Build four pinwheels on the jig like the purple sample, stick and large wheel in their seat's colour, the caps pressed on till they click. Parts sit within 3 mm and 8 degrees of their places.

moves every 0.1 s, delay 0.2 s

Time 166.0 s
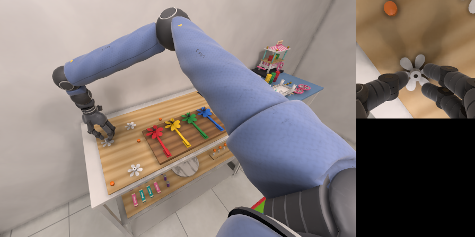C542 R399655381505600500600495492019t500478677i515520678m485520678e497528382 E472541

R500507499
hold
Rt500505500i500497500m500496500
Ri500496500m500495500
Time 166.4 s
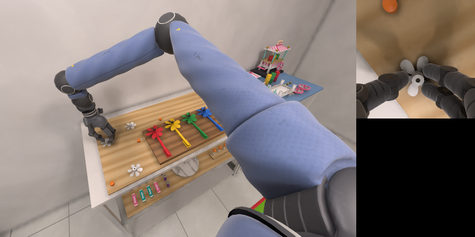C542 R399658381505600500600495492018t500479677i515519678m485520678e496531382 E472541

Rt500506500i500496500
Rt500506500i500496500m500495500
Rt500501500i500496500m500501500
Ri500496500m500501500
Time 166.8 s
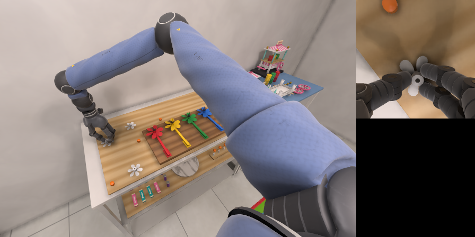C542 R399658381505600500600495492010t500483677i515516678m485516678e496531382 E472541

Ri500496500
Ri500496500
Ri500496500
Rt500501499i500501500m500499500
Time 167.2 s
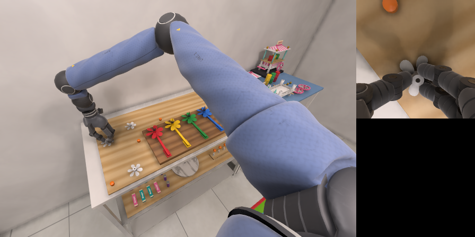C542 R399658381505600500600495492007t500484677i515511678m485516678e496531382 E472541

Rt500505498i500499499m500497499
Ri500498499
hold
hold
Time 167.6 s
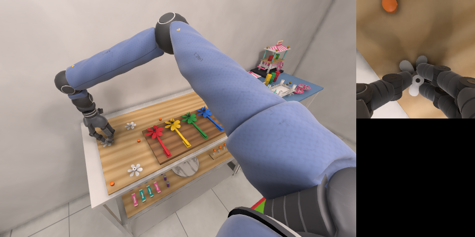C542 R399658381505600500600495492006t500484676i515511678m485516678e496531382 E472541

R503493499
R510484499500499500500
R528475501500497501500t500503499i500499499
R547473503500494501500
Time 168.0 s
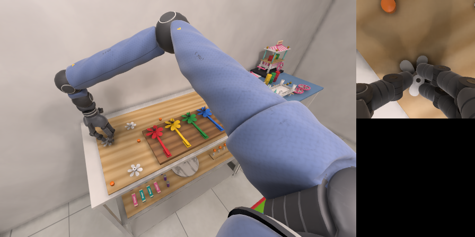C542 R400656381505600500600495492006t500485676i515510678m485515678e496531382 E472541

R560474505500493501500e561476512
R565477505500492501500e565478510
R566479505499492501500t500504499i500498500e568480507
R566480505499492501500
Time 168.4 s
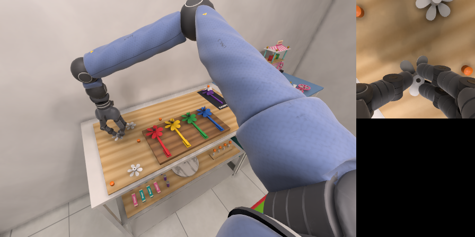C542 R420645382503600501600497501006t500485676i515510677m485516678e515522386 E472541

R566480504499492500500
R566480504499492500500m500497499
R560484504499493500500
R551490503499494500500e555495494
